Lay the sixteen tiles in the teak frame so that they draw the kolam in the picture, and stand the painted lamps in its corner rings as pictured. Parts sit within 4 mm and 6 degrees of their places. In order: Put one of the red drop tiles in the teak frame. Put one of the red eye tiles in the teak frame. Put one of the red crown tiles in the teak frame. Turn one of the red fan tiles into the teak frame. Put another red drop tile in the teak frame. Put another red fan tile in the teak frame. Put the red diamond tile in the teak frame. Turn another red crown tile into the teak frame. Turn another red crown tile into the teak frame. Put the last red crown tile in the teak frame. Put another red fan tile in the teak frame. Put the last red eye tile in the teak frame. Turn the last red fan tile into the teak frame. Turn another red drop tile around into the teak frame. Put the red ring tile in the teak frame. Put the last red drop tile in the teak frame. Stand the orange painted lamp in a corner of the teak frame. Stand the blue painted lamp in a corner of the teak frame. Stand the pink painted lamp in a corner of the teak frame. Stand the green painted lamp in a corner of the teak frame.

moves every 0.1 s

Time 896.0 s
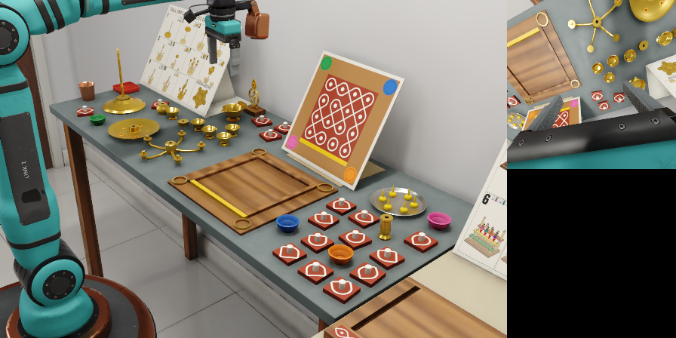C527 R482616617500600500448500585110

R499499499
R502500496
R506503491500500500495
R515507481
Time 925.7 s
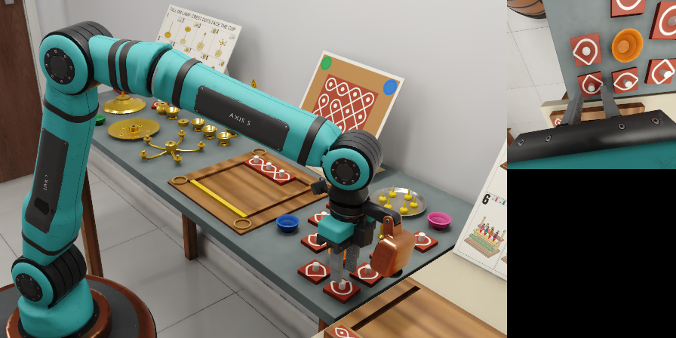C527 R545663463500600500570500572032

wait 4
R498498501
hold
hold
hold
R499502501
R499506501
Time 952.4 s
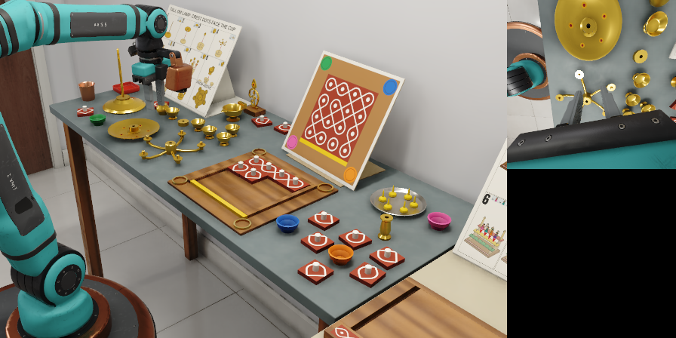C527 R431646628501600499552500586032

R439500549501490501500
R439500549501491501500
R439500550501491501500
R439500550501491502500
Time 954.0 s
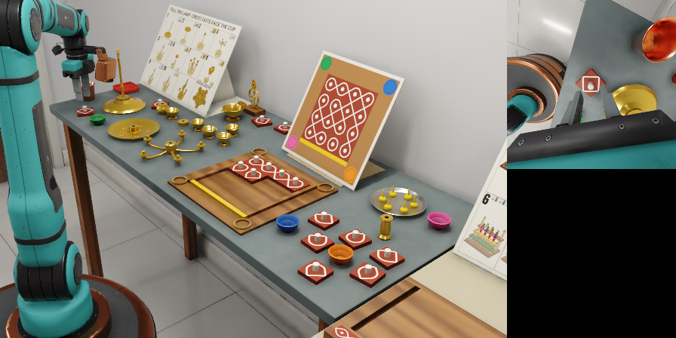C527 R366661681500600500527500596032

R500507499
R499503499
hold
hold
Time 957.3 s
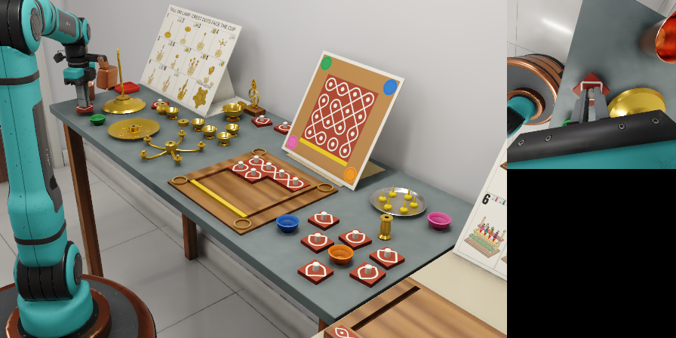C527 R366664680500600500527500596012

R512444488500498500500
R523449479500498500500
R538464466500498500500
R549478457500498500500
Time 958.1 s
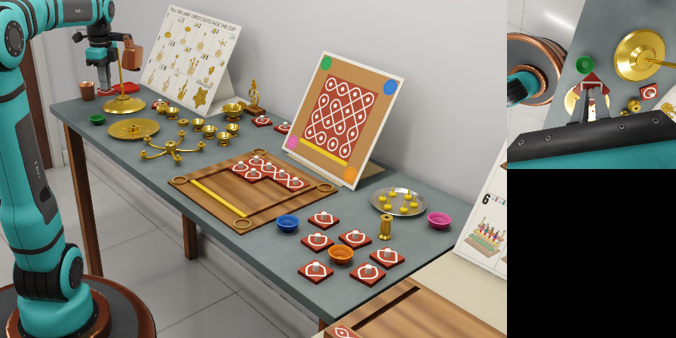C527 R394644657499600500520500598012

R560499448500494499500
R559499447499494498500
R560499447499494498500
R560499448499494498500
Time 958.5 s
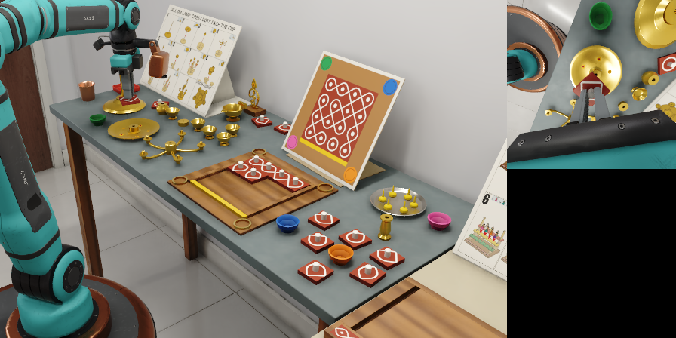C527 R415644639499600500513500599012

R560499448500494499500
R560500448500494499500
R560500448499494499500
R560500448499494498500
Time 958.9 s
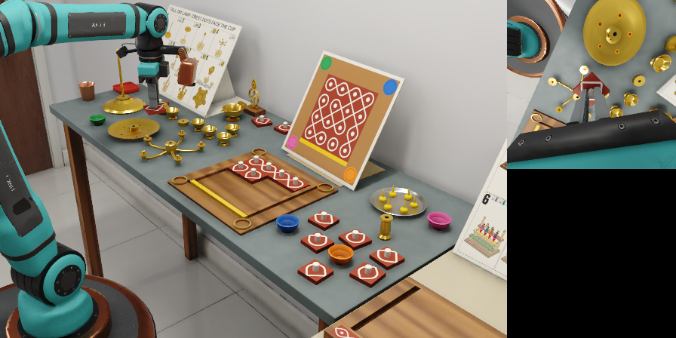C527 R436644622499600501506499600012

R560500448499494498500
R560499448499494499500
R560499448499493499500
R560500448499493499500
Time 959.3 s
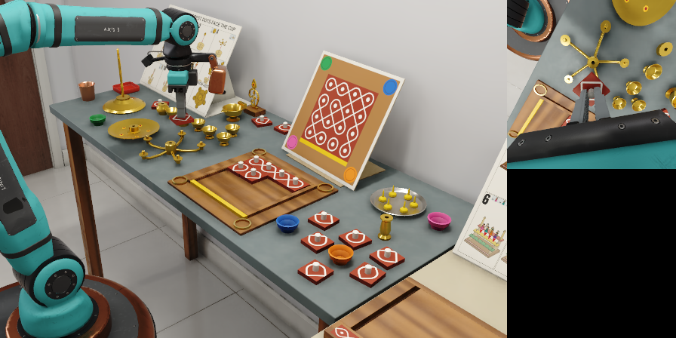C527 R457644604499600501498499600012

R560500448499494498500
R560499448499494499500
R561500448499495499500
R561500448499495499500
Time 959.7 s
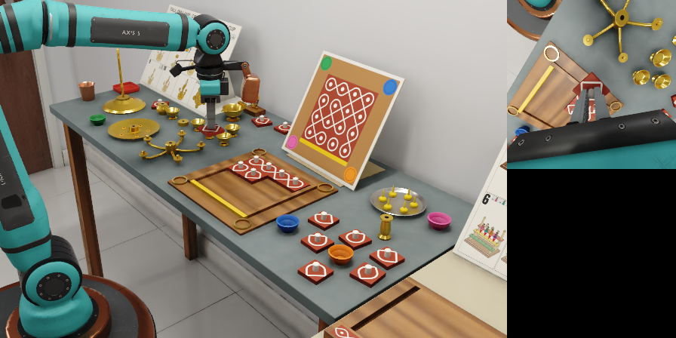C527 R478644586499600501491499600012

R561500448499496499500
R559501448499496499500
R557508450499497499500
R552517455499498499500
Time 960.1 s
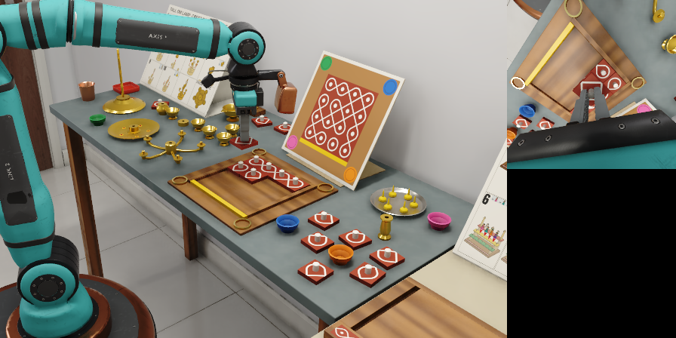C527 R499645569499600501486499599012

R539530466
R525539478499499499500
R511539490
R504532496
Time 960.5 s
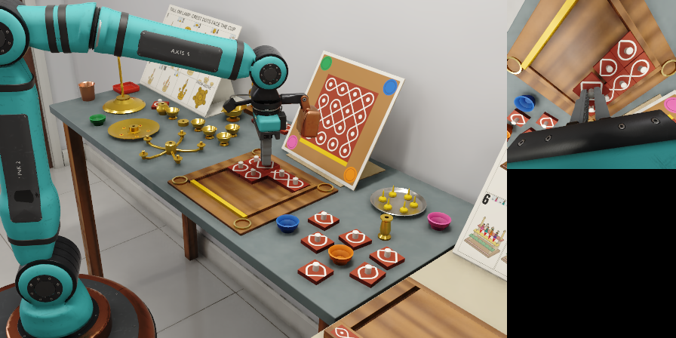C527 R510657559500600500485500599012

R501522500
R499513500
R499507500
R499503500
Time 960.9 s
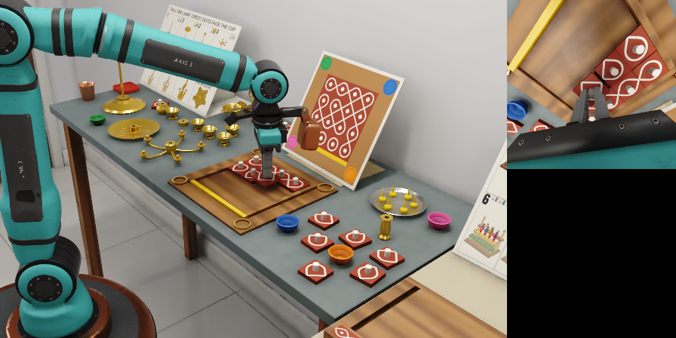C527 R511663559500600500485500599012

hold
hold
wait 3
R499499501
R498499501
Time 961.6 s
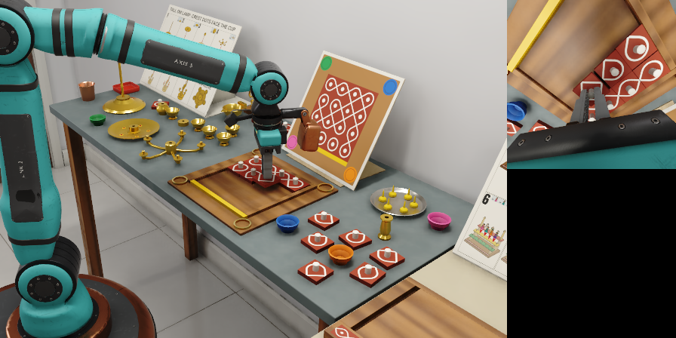C527 R511664559500600500485500599012

hold
hold
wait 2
R499500500
R499502501
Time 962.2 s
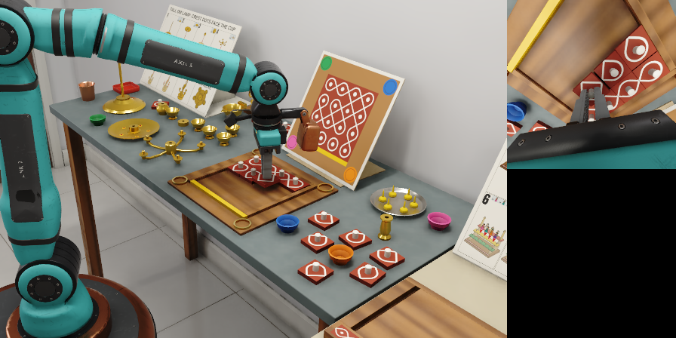C527 R510664560500600500485500599012

R499503501
R499503502
R499504502
R499504502
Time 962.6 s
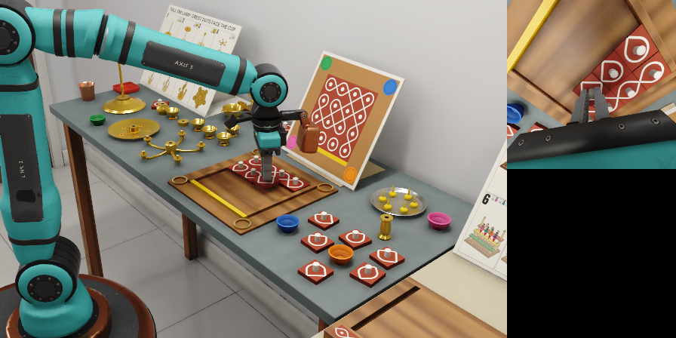C527 R510666560500600500485500599012

R499505501
R499505500
hold
hold
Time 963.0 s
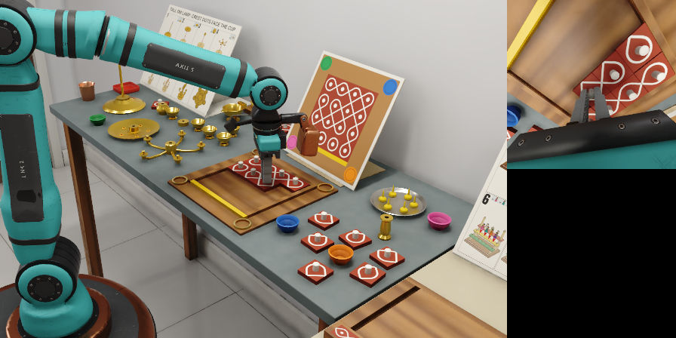C527 R510667560500600500485500599012

hold
R500500500500499500520
hold
hold
hold
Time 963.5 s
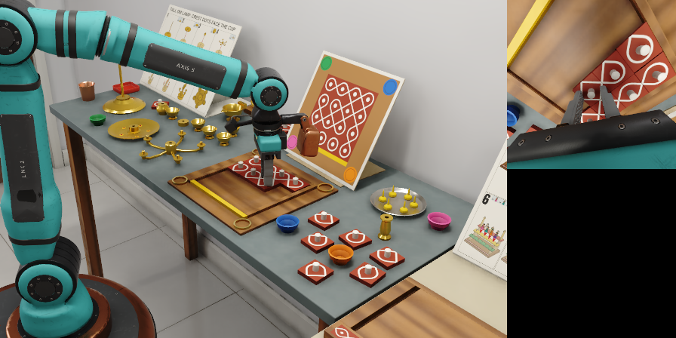C527 R511668560500600500484500599032

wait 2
R498490500500504500500
R500482499500509500500
R506474491500517500500
R515473481500524500500
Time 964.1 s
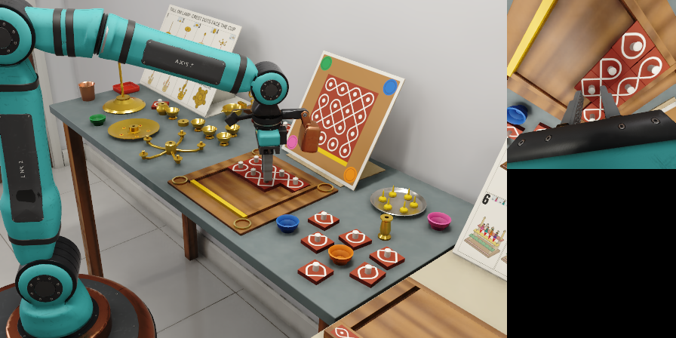C527 R511663560500600500493500600032

R528478464500531500500
R539486451500535500500
R547494441500537500500
R549497438500537500500
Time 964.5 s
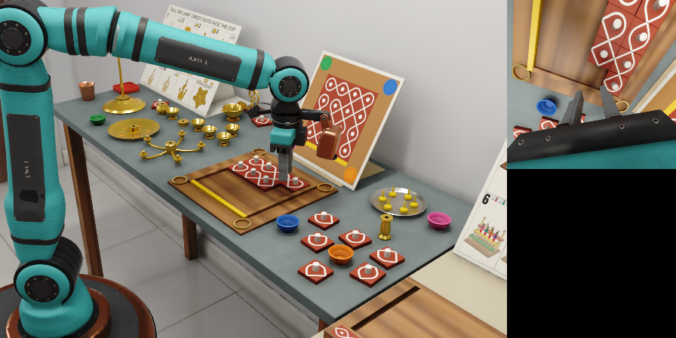C527 R524657545500600501533500594032

R546500441499535500500
R541503447499532500500
R531507460499525500500
R521510472499517499500
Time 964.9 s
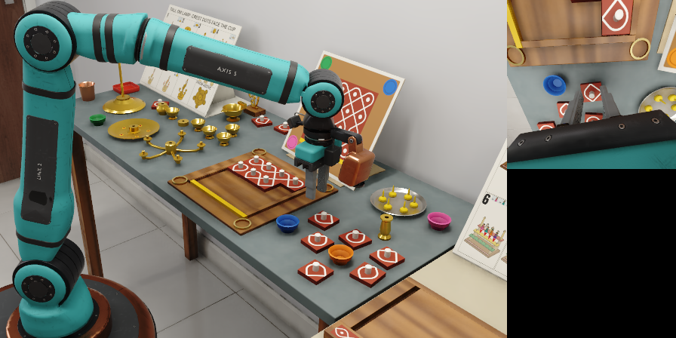C527 R539659526499600501567500574032

R511511486499508499500
R504510494
R500507499
R499504500
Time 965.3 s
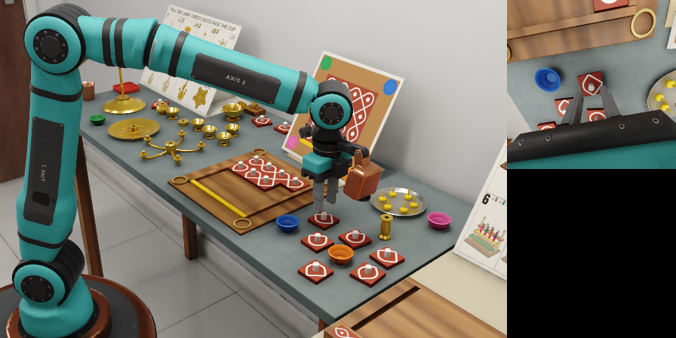C527 R542662522500600500572500569032

hold
hold
hold
R499502501
R499506501
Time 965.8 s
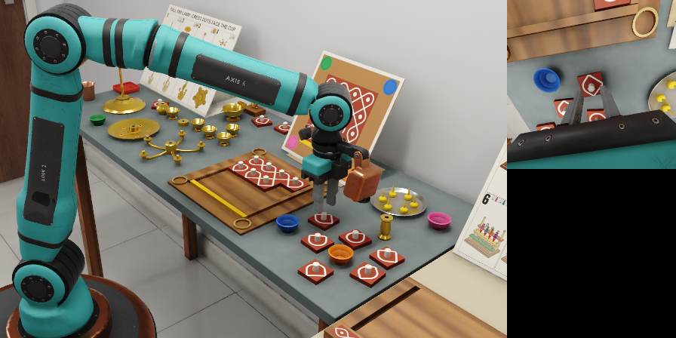C527 R542663522500600500572500569032

R499511500
R499514500
R499513500
R499510501
